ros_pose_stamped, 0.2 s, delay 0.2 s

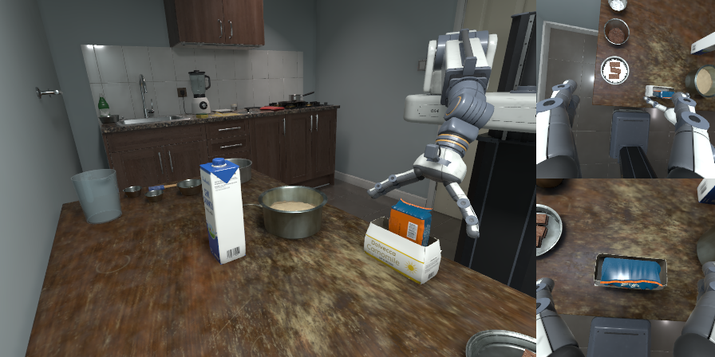R 548 34 115, 60 0 -80, 12 -99 9, 126, tips 0 -100 128, 12 100 130, -12 101 130. L 552 277 391, 42 -12 -90, 4 -99 15, 126, tips 0 75 145, 12 -74 147, -12 -74 147. Camera 1067 316 380, -49 -81 -32, -85 53 -4
right_pose: {position: {x: 0.5484, y: 0.0341, z: 0.1148}, orientation: {x: 0.946, y: 0.070, z: 0.315, w: 0.026}}
right_gripper: {position: 0.1261}
right_thumb: {thumb_x: 0.0000, thumb_y: -0.0999, thumb_z: 0.1282}
right_index: {index_x: 0.0115, index_y: 0.0999, index_z: 0.1302}
right_middle: {middle_x: -0.0115, middle_y: 0.1007, middle_z: 0.1300}
left_pose: {position: {x: 0.5524, y: 0.2772, z: 0.3913}, orientation: {x: 0.974, y: 0.035, z: 0.212, w: 0.068}}
left_gripper: {position: 0.1261}
left_thumb: {thumb_x: 0.0000, thumb_y: 0.0752, thumb_z: 0.1454}
left_index: {index_x: 0.0115, index_y: -0.0741, index_z: 0.1465}
left_middle: {middle_x: -0.0115, middle_y: -0.0741, middle_z: 0.1465}

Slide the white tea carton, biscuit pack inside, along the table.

right_pose: {position: {x: 0.5478, y: 0.0307, z: 0.0999}, orientation: {x: 0.941, y: 0.053, z: 0.334, w: 0.020}}
right_thumb: {thumb_x: 0.0000, thumb_y: -0.0972, thumb_z: 0.1306}
right_index: {index_x: 0.0115, index_y: 0.0960, index_z: 0.1327}
right_middle: {middle_x: -0.0115, middle_y: 0.0965, middle_z: 0.1323}
left_pose: {position: {x: 0.5525, y: 0.2772, z: 0.3913}, orientation: {x: 0.974, y: 0.035, z: 0.212, w: 0.067}}
